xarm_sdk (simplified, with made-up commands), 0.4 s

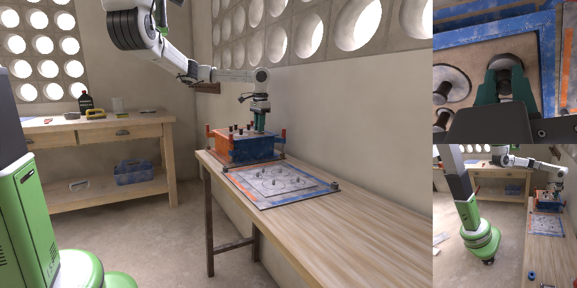R 829 97 134, 0 0 -100, -1 -100 0, 20. Base. Camera 304 -742 335, 34 90 -27, 93 -36 -3
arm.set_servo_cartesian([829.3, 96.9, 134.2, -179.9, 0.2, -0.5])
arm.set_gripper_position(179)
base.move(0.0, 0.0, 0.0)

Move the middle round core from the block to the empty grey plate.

arm.set_servo_cartesian([829.4, 97.0, 204.1, -179.9, 0.2, -0.5])
arm.set_gripper_position(0)
